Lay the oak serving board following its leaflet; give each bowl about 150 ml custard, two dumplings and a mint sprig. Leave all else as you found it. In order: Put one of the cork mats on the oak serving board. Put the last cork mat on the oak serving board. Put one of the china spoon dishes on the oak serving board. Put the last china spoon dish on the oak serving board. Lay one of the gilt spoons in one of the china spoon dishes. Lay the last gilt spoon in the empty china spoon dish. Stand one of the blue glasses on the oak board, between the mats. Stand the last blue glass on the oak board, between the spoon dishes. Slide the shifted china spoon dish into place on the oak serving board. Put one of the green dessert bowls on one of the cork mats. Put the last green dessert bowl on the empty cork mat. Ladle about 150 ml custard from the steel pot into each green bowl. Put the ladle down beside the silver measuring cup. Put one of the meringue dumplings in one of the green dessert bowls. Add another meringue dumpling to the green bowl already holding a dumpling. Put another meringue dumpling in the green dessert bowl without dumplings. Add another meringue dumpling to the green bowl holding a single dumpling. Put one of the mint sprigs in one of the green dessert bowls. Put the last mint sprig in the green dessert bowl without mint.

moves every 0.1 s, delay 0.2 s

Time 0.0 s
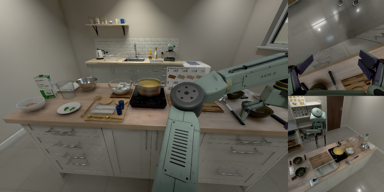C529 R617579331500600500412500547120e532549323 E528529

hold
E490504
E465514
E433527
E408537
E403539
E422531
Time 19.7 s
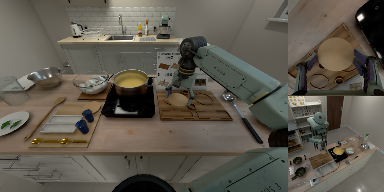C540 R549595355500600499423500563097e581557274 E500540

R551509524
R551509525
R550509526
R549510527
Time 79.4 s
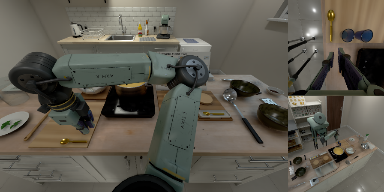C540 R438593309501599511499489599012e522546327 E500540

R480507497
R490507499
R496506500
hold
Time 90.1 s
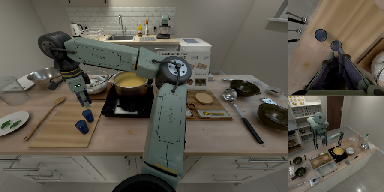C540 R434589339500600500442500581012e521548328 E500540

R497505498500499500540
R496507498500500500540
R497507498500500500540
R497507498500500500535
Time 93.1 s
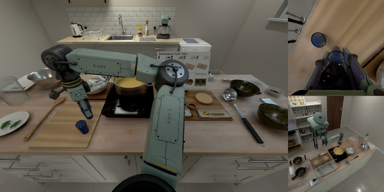C540 R434593337500600500441500581038e523550328 E500540

R553484505
R556492506500500499500
R557497507
R558500509
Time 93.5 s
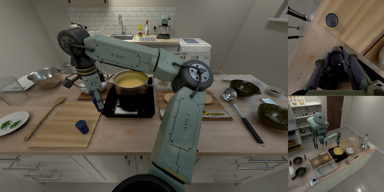C540 R455585339499600501441499581038e540550321 E500540

R560501511e543506470
R557502512e539499466
R557501514e534500467
R557502516e530497465
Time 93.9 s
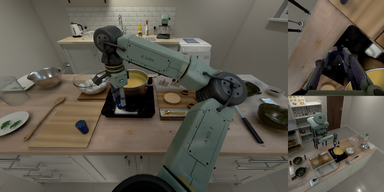C540 R478586343500600500441500581038e558553309 E500540

R557503519e526500468
R554503520e521506476
R553503522e517504478
R554504524e513497478
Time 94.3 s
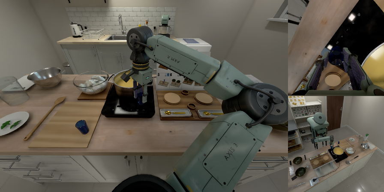C540 R502587350500600500441500581038e569554297 E500540

R554504526e509499484
R551503527e507505492
R549504529e504508499
R550504531e501507503
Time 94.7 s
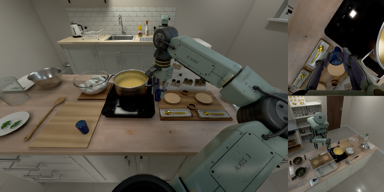C540 R523588361499600500441500581038e573555290 E500540

R548505532e497499504
R547504533e493492506
R548503535e491494511
R548503536
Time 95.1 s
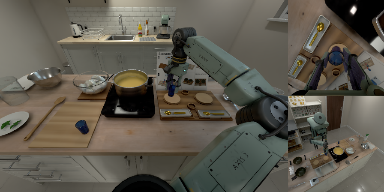C540 R544590373499600499441500581038e572555292 E500540

R544504535
R537505531
R530506525
R521508519
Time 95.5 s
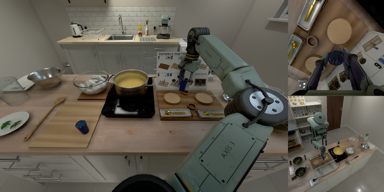C540 R563592387499600499441500581038e567556301 E500540

R512510512
R504511506
R500510502
R499508501
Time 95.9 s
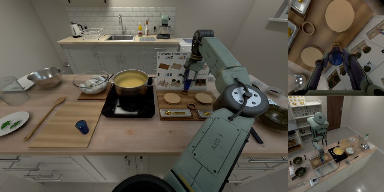C540 R569595392500600500441500581038e564559305 E500540

R499504500
hold
R500500500
hold
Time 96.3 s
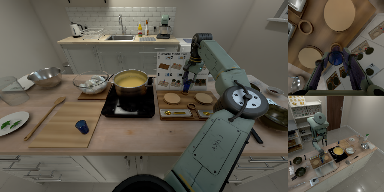C540 R569598392500600500441500581038e565560305 E500540

hold
R499505499502500497500
R499509498503500495500
R499509499503500497500
R499505500
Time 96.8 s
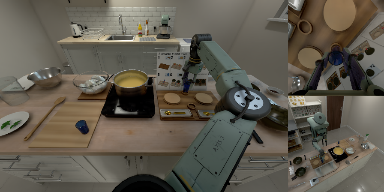C540 R569600392504600502441500581038e567560302 E500540

R498503499
R498502498
R499503499499500501500
R501506501497500503500
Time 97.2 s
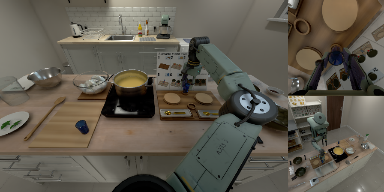C540 R568601391504600504441499581038e569561301 E500540

R502508502497500504500
R502508502498500503500
R501505501
hold
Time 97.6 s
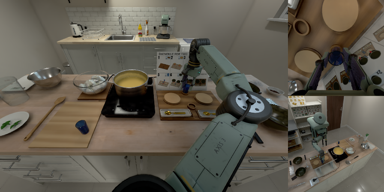C540 R569604392500600500441500581038e567563303 E500540

hold
R500502500500500500517
hold
hold
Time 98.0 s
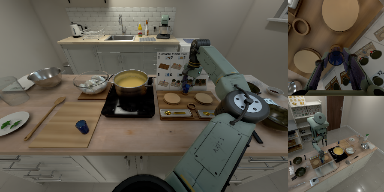C540 R569604392500600500442500581040e567563304 E500540

R500500500
hold
hold
R500494500
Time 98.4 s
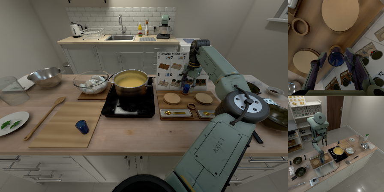C540 R569605392500600500442500581055e567563304 E500540

R500483500
R499476499
R498476498
R491480493
R480484484
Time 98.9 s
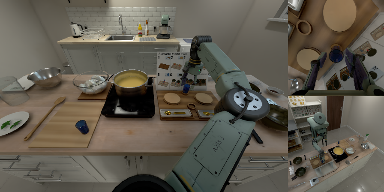C540 R569598392500600500442500581055e565559304 E500540

R469487475
R460490468
R456493466
R453494466
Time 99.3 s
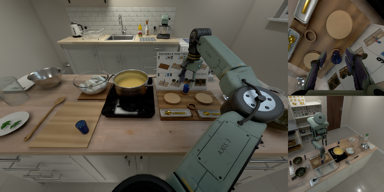C540 R559591384500600501441500581055e570556296 E500540

R453495467
R452496467
R452497468
R450498469
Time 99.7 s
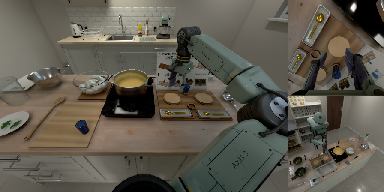C540 R540589370501600501441500581055e573553289 E500540

R449498470
R449498471
R448498472e491487504
R448499474
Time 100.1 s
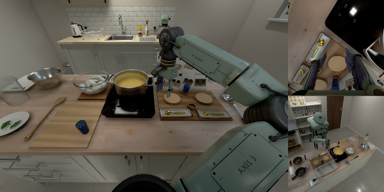C540 R520588358501600501442500581055e572549288 E500540

R446498475
R447498476e486501523
R446498477e482502528
R447500479e478497527
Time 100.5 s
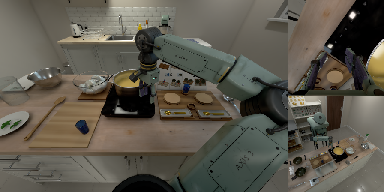C540 R498587347501600501442500581055e566545293 E500540

R446499479e474499531
R446499479e470499532
R447500480e466501533
R446500480e462501532
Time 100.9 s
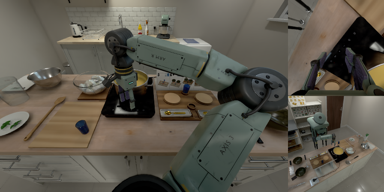C540 R476587338501600500442500581055e556544306 E500540

R446500480e458506534
R446501481e454505532
R449502482e455500525
R456503484e461497516
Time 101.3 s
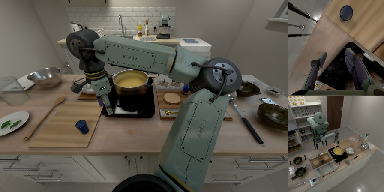C540 R454586330501600500442500581055e538545320 E500540

R465503487e466505516
R476504492e476511514
R486504496e486508509
R493504498
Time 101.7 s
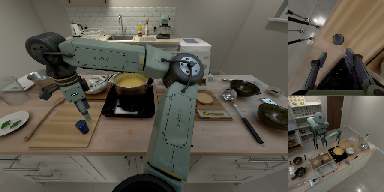C540 R437588324501600500442500581055e524546326 E500540

R497503498
hold
hold
hold
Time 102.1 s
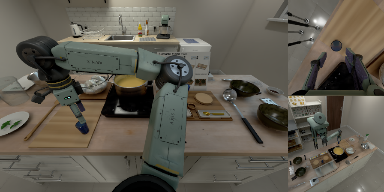C540 R434589323500600500442500581055e522547327 E500540

R495510497
R490520494
R491527494
R495526496
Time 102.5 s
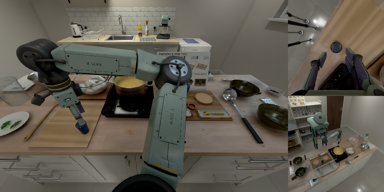C540 R432593322500600500442500581055e520548328 E500540

R498523498
R499517499
R500511500
R500506500
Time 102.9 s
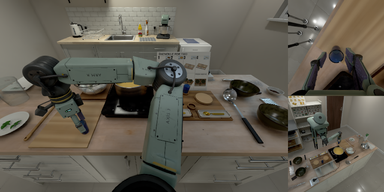C540 R430603321500600500442500581055e519552330 E500540

hold
hold
hold
R500500500500500500477
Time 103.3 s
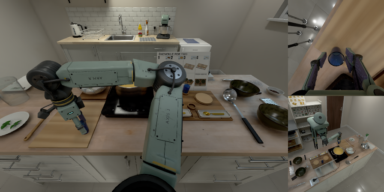C540 R430604321500600500442500581055e520552330 E500540

hold
hold
hold
hold
hold
